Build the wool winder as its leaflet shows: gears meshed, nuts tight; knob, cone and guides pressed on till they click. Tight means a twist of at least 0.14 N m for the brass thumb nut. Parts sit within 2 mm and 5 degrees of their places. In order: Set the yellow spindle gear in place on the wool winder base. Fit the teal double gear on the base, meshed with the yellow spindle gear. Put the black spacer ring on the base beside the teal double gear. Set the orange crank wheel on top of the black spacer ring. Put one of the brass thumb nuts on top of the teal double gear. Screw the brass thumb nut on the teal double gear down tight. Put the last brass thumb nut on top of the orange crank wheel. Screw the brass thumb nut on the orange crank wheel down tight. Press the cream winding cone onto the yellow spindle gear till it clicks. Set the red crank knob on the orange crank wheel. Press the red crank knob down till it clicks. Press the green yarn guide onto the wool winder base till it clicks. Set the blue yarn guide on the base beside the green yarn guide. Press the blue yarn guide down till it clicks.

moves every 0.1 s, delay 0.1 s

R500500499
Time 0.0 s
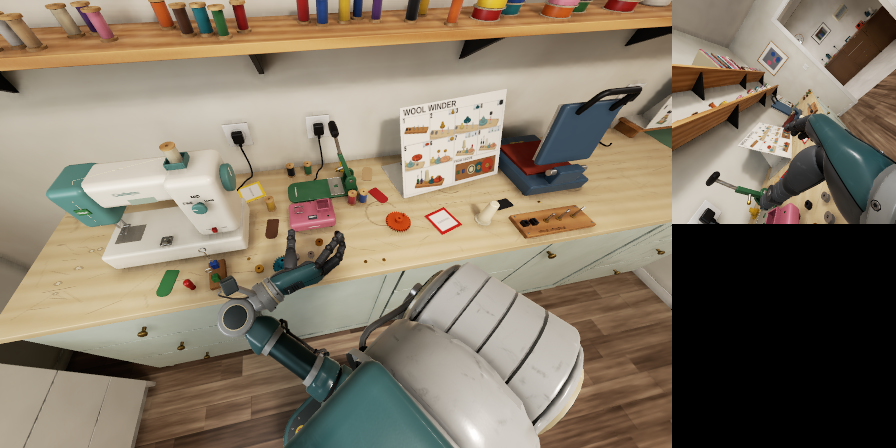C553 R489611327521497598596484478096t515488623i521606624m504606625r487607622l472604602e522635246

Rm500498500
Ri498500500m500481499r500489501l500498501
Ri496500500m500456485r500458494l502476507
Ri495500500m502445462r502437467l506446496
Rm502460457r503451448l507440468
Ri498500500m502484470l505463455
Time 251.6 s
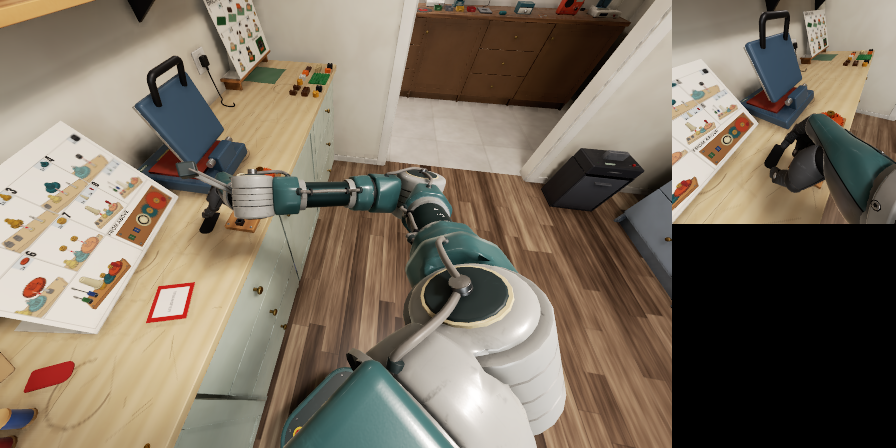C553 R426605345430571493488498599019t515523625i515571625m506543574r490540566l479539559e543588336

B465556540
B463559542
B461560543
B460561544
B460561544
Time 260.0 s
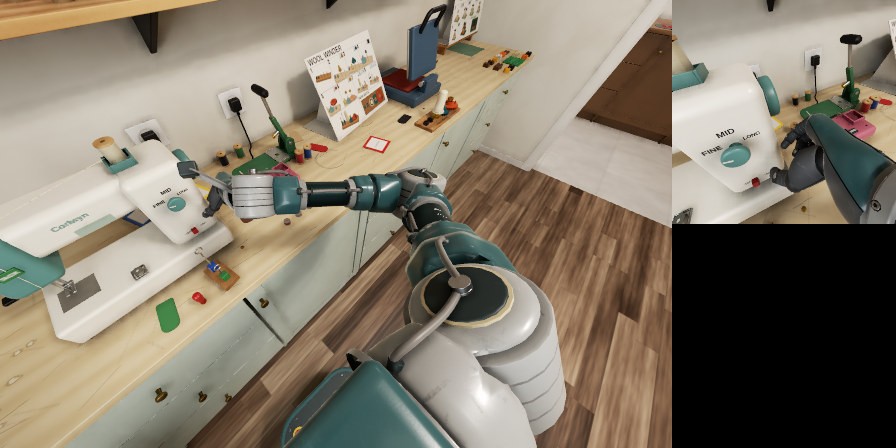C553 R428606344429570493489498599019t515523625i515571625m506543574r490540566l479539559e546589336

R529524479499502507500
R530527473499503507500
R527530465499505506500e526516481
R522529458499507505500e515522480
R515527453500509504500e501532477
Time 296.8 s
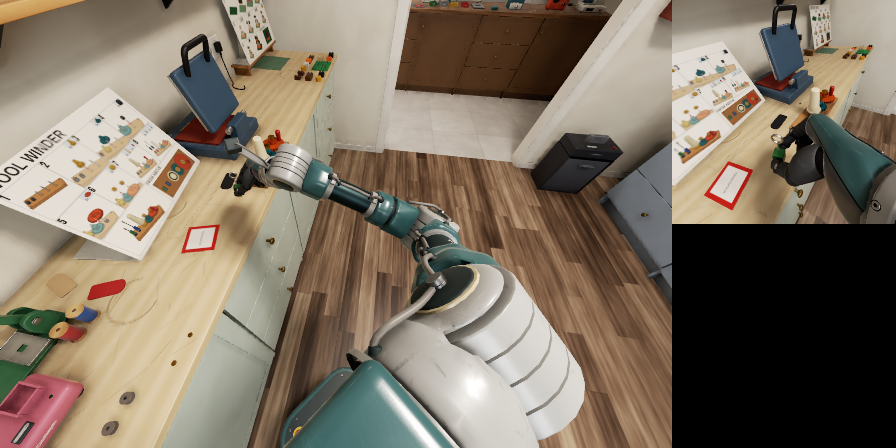C553 R440607360434574489484500599003t519534624i519560626m507545562r490543556l478541551e551605324

B510491467
B507493477
B504496486
hold
hold
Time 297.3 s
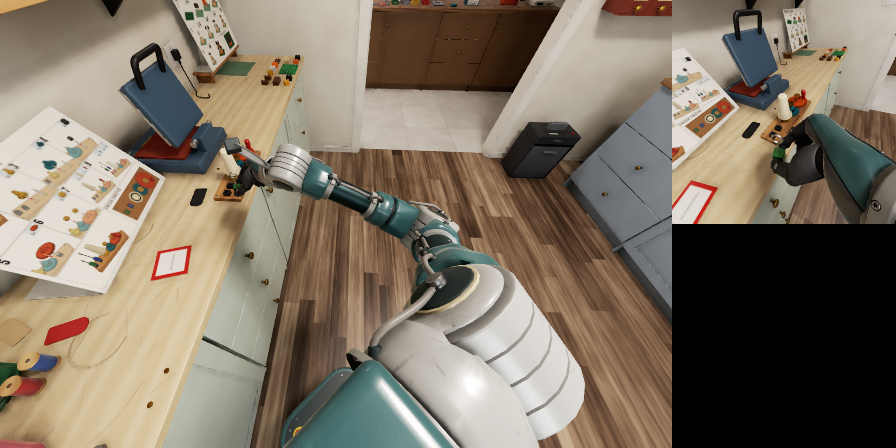C553 R440607360434574489484500599003t519534624i519560626m507545562r490543556l478541551e551605324

hold
hold
hold
hold
hold
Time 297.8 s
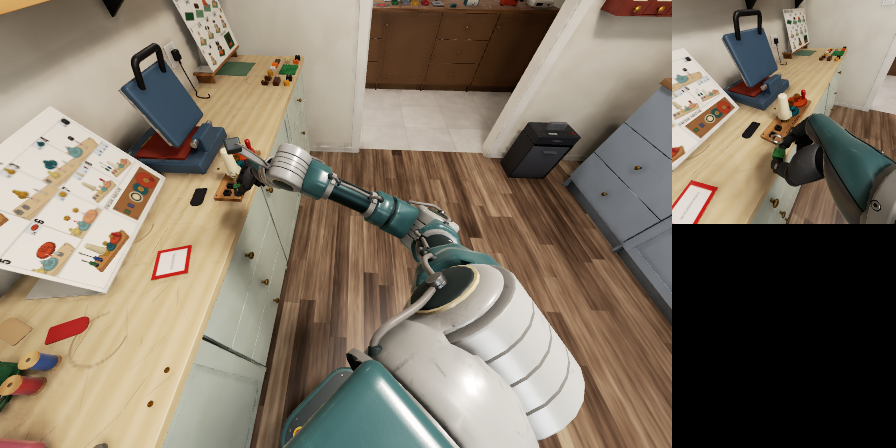C553 R440607361434574489484500599003t519534624i519560626m507545562r490543556l478541551e551605325

R493507508500502499500
R487514519499505498500
R480520529498507498500
R478521534498508498500
R477521536499509497500
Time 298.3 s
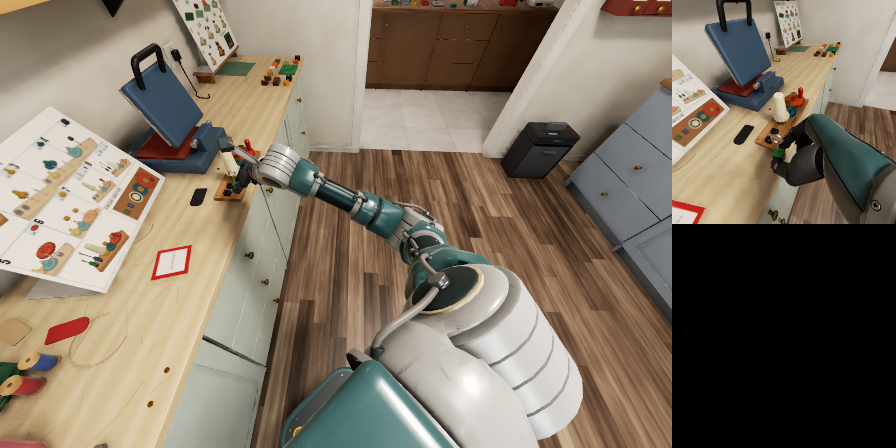C553 R433615372435576493492503600003t519534624i519560626m507545562r490543556l478541551e540607325

R479519535499510498500
R483519528499509499500
R488519520499507499500
R494511510
R498503503
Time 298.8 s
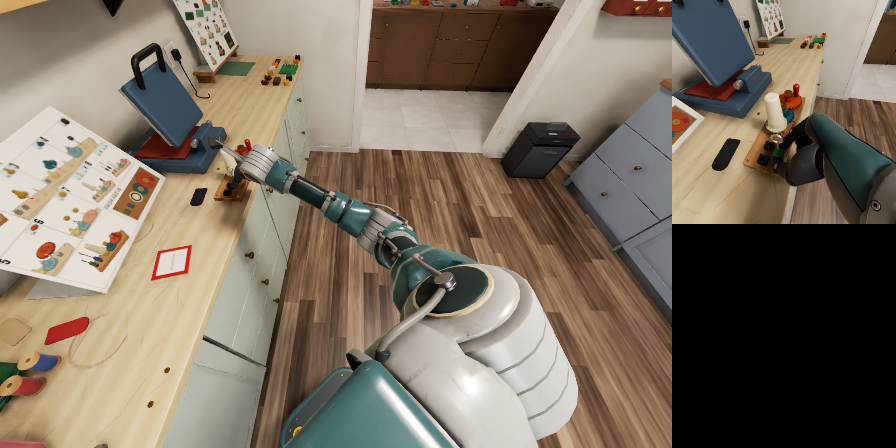C553 R426625386437578499505506600003t519534624i519560626m507545562r490543556l478541551e527608325

hold
hold
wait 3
R499499498
hold
hold
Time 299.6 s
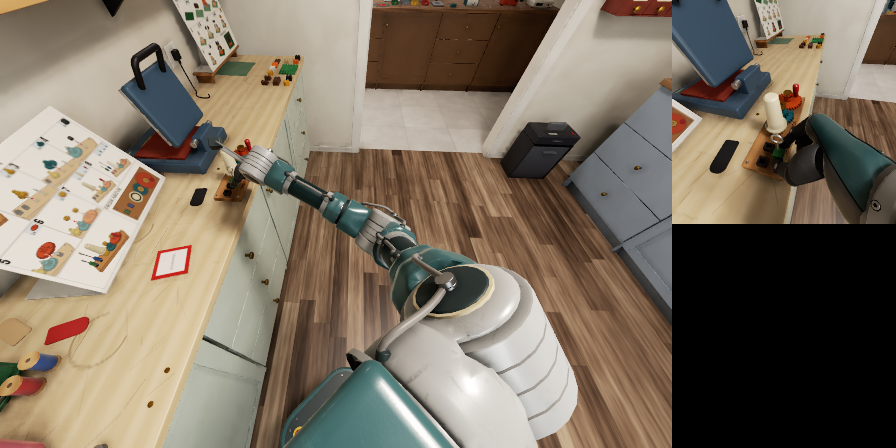C553 R425625386437577499505505600003t519534624i519560626m507545562r490543556l478541551e527608325

hold
R492499499501501500500e493497502
R484501499503502499500
R480504498504503499500
R481506497504503499500
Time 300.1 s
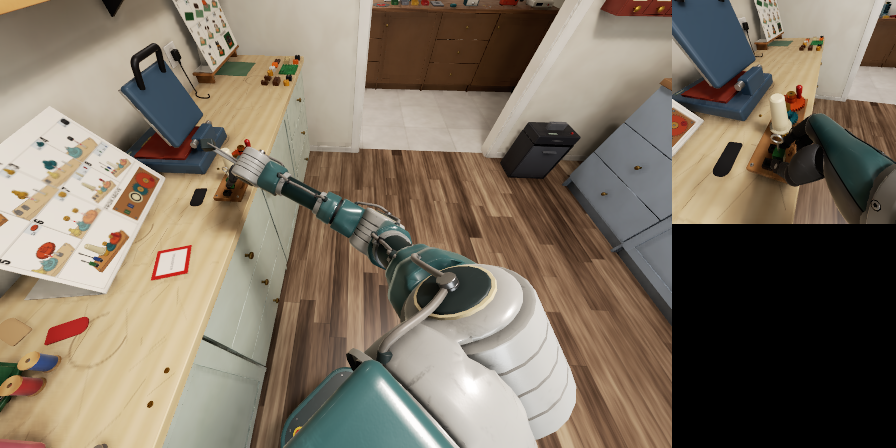C553 R420626386437578504508502600003t519534624i519560626m507545562r490543556l478541551e522608325

R486507498503502499500
R491509499502501499500
R496508500
R499505500
R500504499
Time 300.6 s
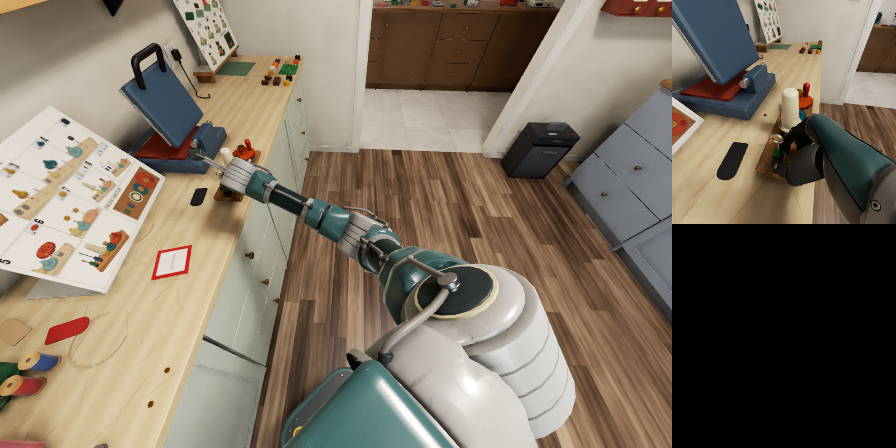C553 R416630387438579507510499600003t519534624i519560626m507545562r490543556l478541551e517608323

R499504499
R499504499
R500503499
R501502498
hold
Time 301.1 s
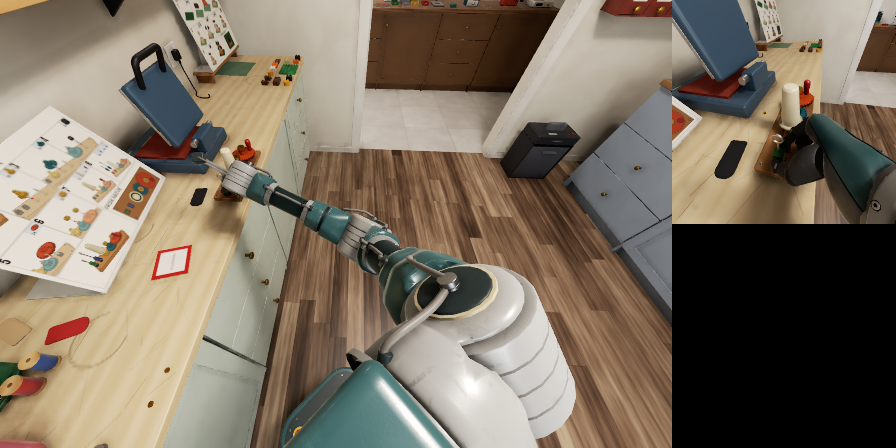C553 R416632387439579507510499600003t519534624i519559626m507545562r490543556l478541551e517609323

hold
hold
R500499499t503528488i502471486m500500501
R500500499t504534484i504466482
R500502499t504534483i505466481
R501504498t505535483i507467482
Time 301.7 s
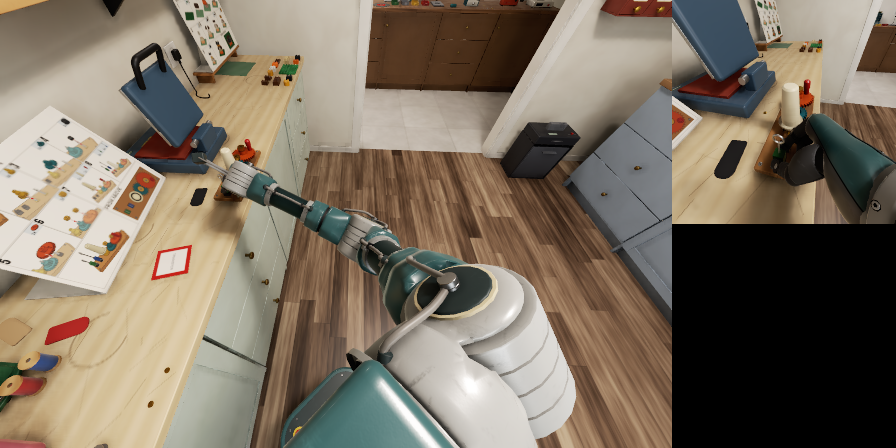C553 R415632387438578507510498600002t519534624i516558625m507545563r490543556l478541551e517609322

R501507498t505535483i507468483m500500499
R501510498
R501512498
R502514498
R502516499t503534483i507467482
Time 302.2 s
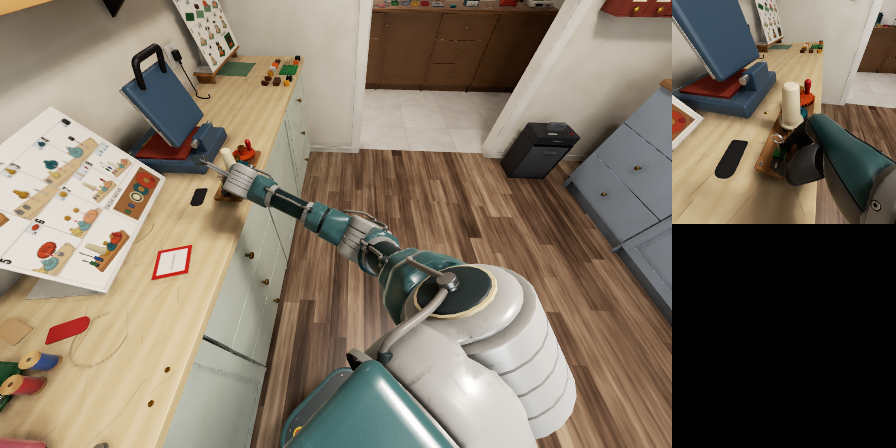C553 R415633387437578508509498600002t519535624i516559625m507545562r490543556l478541551e517610323

R501518499
Rt500535483
hold
hold
R502510499
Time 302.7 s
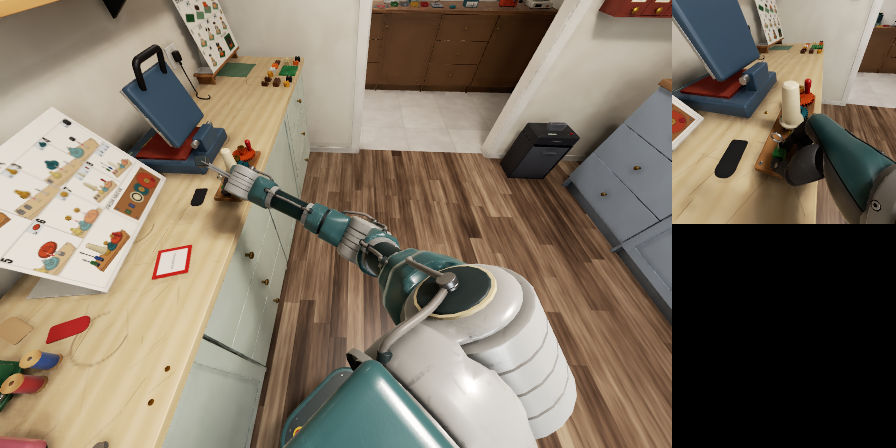C553 R414633388437577508509497600002t520535624i516559625m507545562r490543556l478541551e516610323

R502505499
R502501499
R502499498
R502497498
R502496499
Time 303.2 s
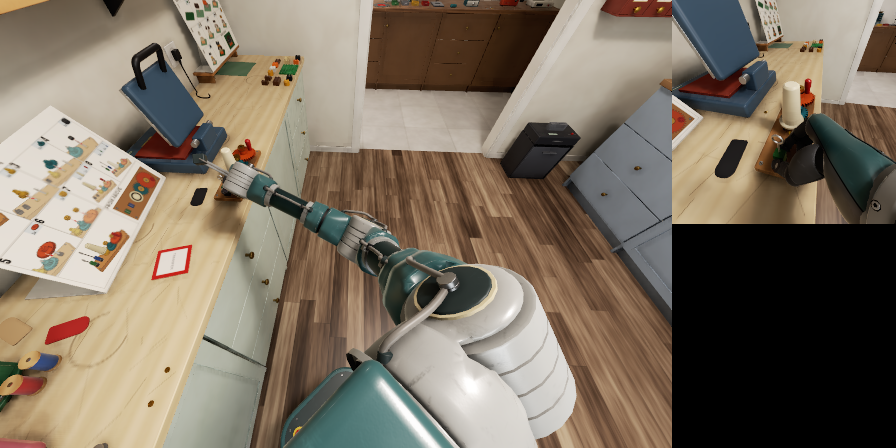C553 R415633387438578507509499600002t518535624i516559625m507545562r490543556l478541551e517609322

hold
hold
R501496499
R500496499t504535482
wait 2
R500498499t502519493i503482493
R501499499t500501500i500500501e500497503
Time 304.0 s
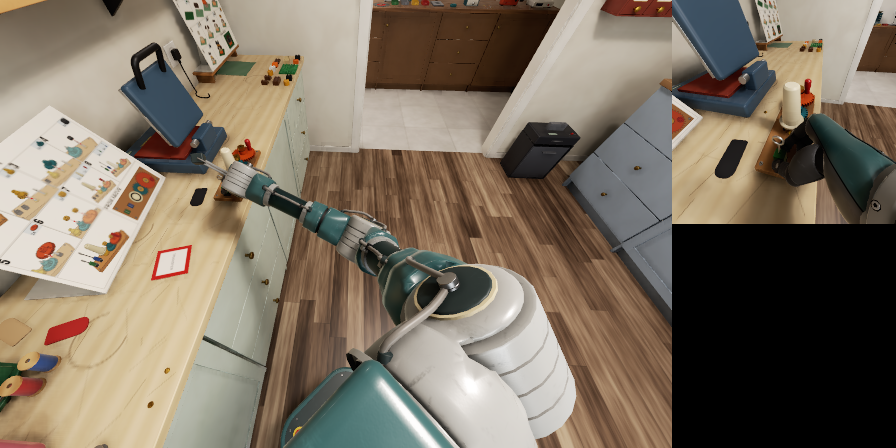C553 R415633386439579507510499600003t517534624i516559625m507545562r490543556l478541551e517609322

R501500499t500499500i500501500
Rt500499500i500501500
Rt500499499i500502499
R501499499t500499499i500502499
R505493498t499496500i499505500m500499504r500498504l500500502
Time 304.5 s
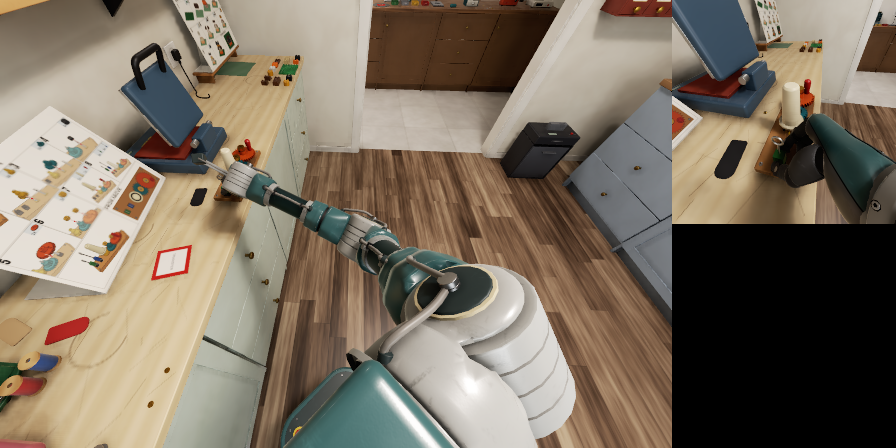C553 R415633387438578507510499600008t517531624i516562625m507545562r490543556l478541551e517609323

R510485497i499504500m500500504l500499503
R513479496t499496500i500504500m500497505r500497504l501498506
R516478495500499500500t499498500i500502500m499499506r500499505l500499504
R522480492500496500500t499499500m499501504l500500503
R529483487500493500500m500501504r500501503l500500502
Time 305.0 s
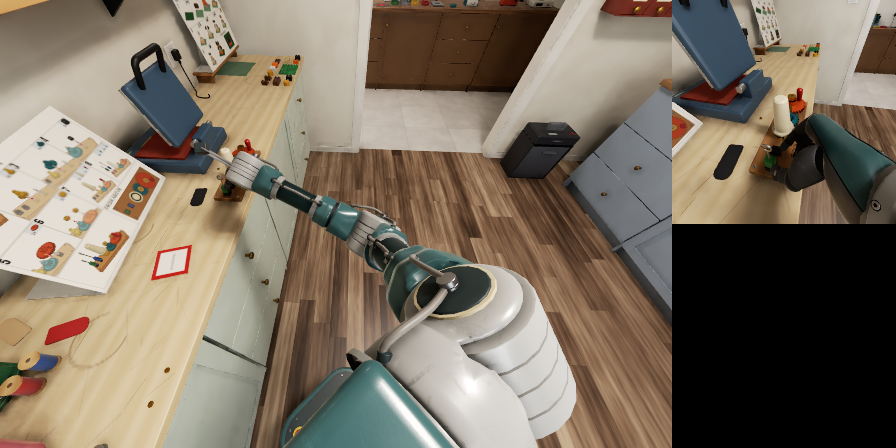C553 R423623385438578506508499600014t516526624i515567625m506543570r490540563l478540557e525608325

R536483483500491500500r500500502e545494505
R539481480500489501500m500499503r500500502l500500501e551490505
R539479480500488502500m500500502l500500501e552487503
R537479481500488502500r500500501e550485501
R533482484500489502500e545483499
